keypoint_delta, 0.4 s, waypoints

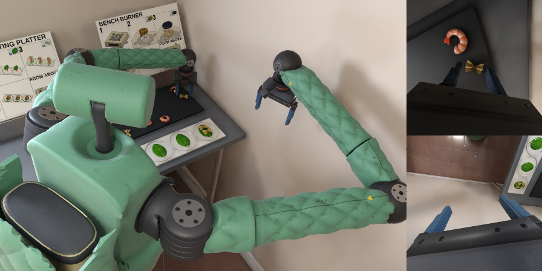R 341 950 1059, 0 100 0, -82 0 58, 110. L 40 1326 1578, 0 100 -1, 100 0 0, 55. Base. Camera 1365, 7 71 70, 99 -10 0

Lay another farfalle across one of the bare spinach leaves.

R500500500500500500500500500 L500513499500500502500500501 B500500500
